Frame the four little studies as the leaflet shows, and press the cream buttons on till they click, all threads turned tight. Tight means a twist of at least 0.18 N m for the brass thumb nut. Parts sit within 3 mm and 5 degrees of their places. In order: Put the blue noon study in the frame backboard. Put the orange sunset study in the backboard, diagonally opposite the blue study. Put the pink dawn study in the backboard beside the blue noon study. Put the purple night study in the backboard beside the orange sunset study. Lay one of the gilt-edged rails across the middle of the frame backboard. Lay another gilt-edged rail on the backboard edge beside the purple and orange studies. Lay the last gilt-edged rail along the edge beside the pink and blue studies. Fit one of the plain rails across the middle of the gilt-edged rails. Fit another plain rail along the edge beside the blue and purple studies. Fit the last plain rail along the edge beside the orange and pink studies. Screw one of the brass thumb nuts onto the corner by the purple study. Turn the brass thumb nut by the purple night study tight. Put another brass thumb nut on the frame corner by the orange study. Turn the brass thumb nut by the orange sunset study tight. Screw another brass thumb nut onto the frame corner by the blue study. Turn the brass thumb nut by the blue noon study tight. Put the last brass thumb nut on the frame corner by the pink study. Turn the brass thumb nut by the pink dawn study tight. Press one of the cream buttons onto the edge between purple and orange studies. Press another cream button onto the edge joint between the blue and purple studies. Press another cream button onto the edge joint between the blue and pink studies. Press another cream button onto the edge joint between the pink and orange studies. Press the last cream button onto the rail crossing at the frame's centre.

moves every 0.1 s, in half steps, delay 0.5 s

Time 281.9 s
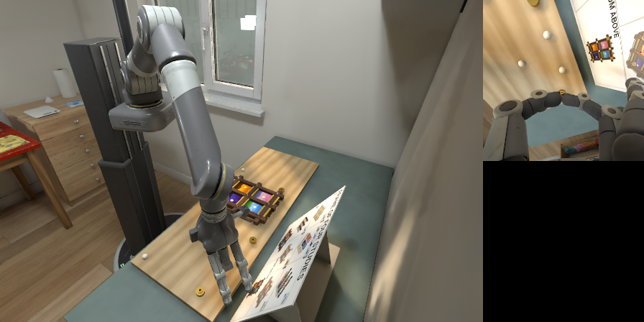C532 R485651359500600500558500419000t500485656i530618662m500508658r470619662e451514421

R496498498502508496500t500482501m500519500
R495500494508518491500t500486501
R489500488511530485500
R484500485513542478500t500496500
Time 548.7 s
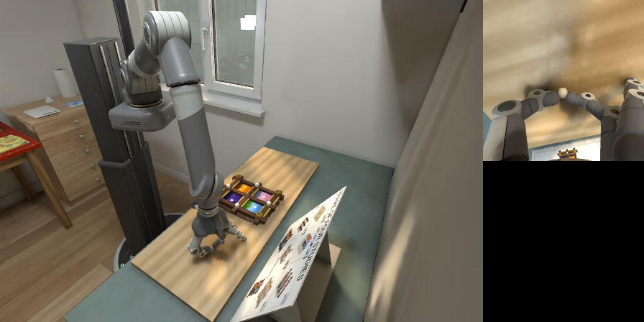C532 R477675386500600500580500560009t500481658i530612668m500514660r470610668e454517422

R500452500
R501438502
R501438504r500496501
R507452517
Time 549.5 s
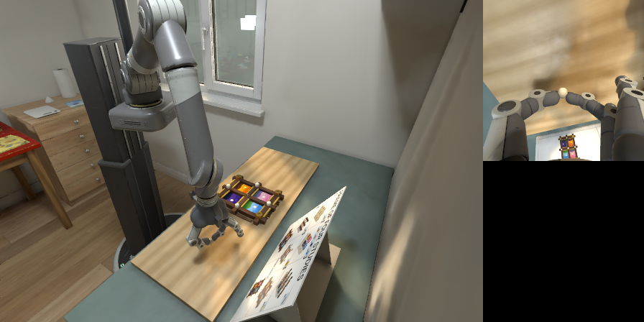C532 R477664386500600500580500560009t500481658i530601674m500514660r470597675e451509425

R562502619500494500500
R563506623500494500500
R563508623501494502500
R560510620501496502500
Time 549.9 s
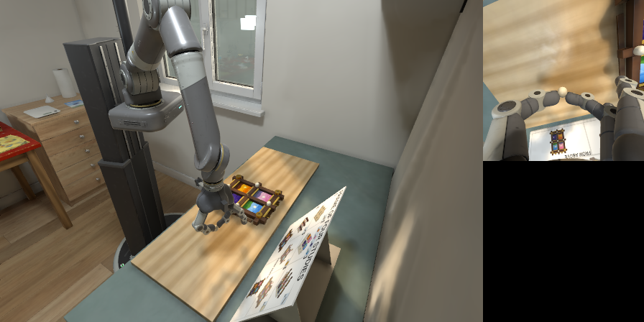C532 R482658397500600500579500561009t500481659i530601674m500513660r470594676e453502433

R557510613502496499500
R546510595502496499500
R537508572500496500500
R523506541
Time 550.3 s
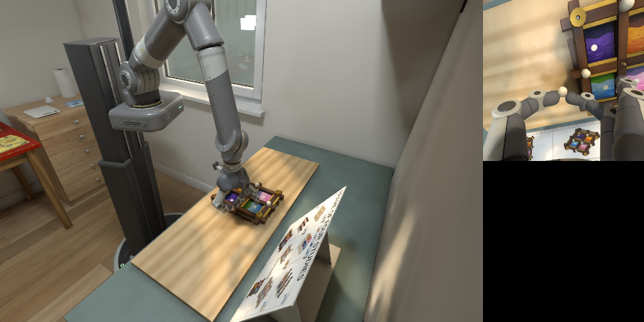C532 R495659423500600500577501564009t500481659i530601674m500513660r470594676e464499448

R512502519
R502500506
hold
hold
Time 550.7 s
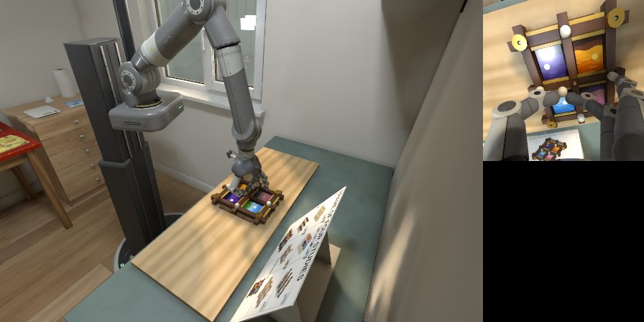C532 R506661446499600500575500566009t500481659i530601674m500513660r470594676e474500463

hold
Rt500517489i500510493r500511495
Ri500514491r500515492
Ri500514491r500515492
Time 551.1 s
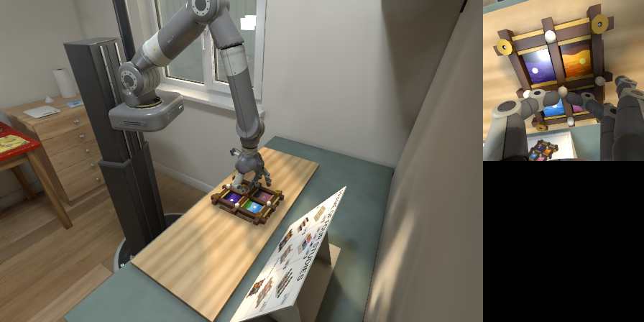C532 R508662450499600500574501567009t500481659i530601674m500513660r470594676e476501468

Ri500514490r500514491
Rr500514490
Rr500512491
Ri500505495r500509493
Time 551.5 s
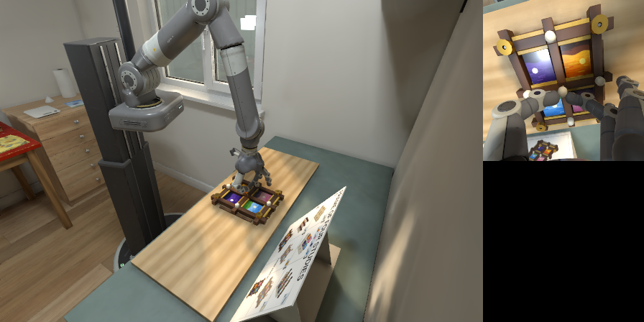C532 R508662450500600500574500567009t500481659i530606671m500513660r470600674e476501467

Ri500505495r500506495
hold
hold
R503502495
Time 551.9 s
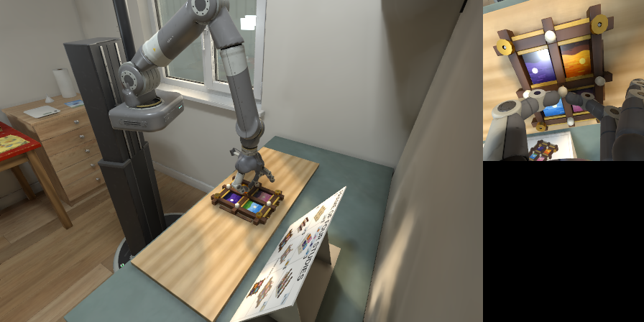C532 R508662450500600500574500567009t500481659i530620661m500513660r470618662e476501467

R506504492
R505510493
R502516499
R500520500
R500518500
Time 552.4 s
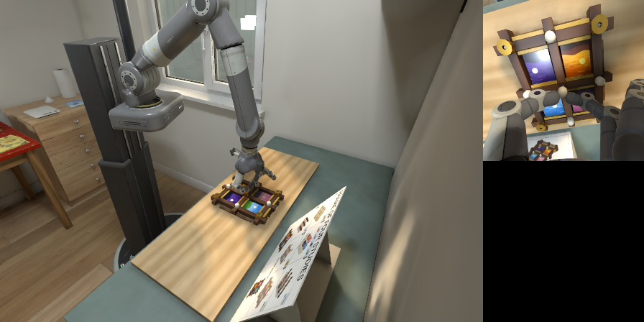C532 R508662450500600500574500567009t500481659i530621661m500513660r470625656e476501467

R500512500
R500506500
R500504500
hold
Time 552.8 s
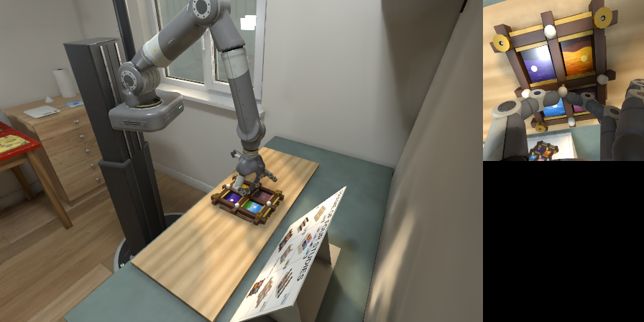C532 R509664449499600500574500567009t500481659i530621661m500513660r470625656e477503466

hold
hold
R502504499
R502508499
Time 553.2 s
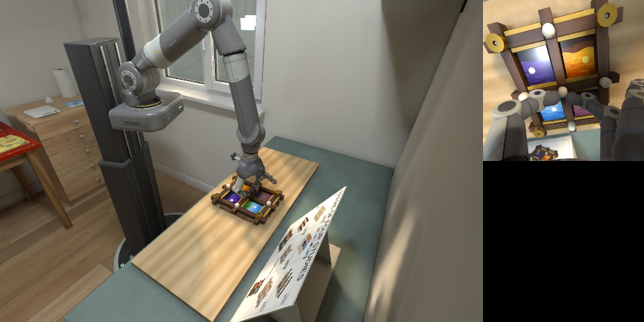C532 R509666449500600500574500567009t500481659i530621661m500513660r470625656e478505465

R502516499
R502522499
R502530499
R502536499i500505495r500501499
R502536499
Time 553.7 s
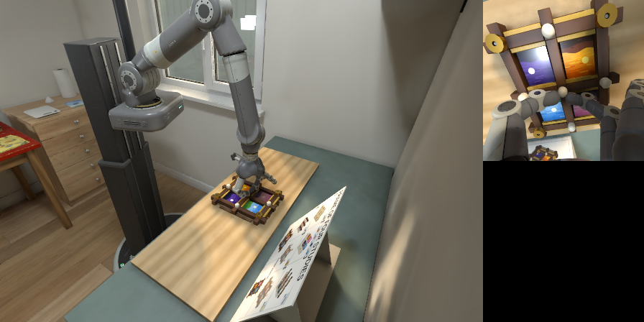C532 R509667449500600500574500567009t500481659i530621661m500513660r470625656e479505465

R502534499
hold
hold
hold
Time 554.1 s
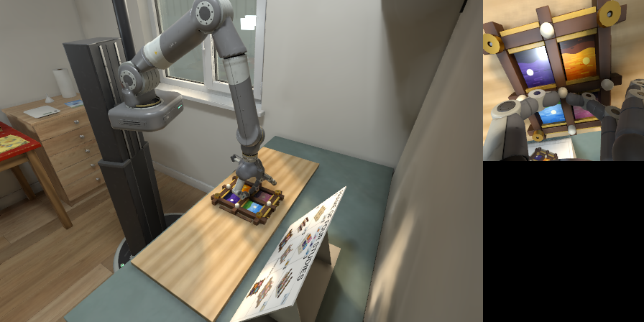C532 R509669449500600500574500567010t500481657i530621661m500514658r470625656e480507465

R502526499
R502518499
R502506499
R502494499e501494510
R502490499e499492508
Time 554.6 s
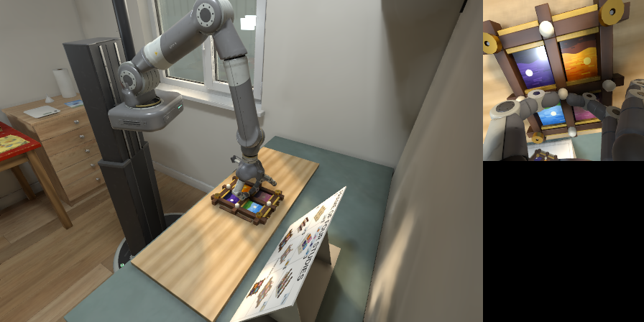C532 R509670449500600500574500567011t500481655i530621660m500515657r470626655e480508464

R502490499
hold
R502492499
hold
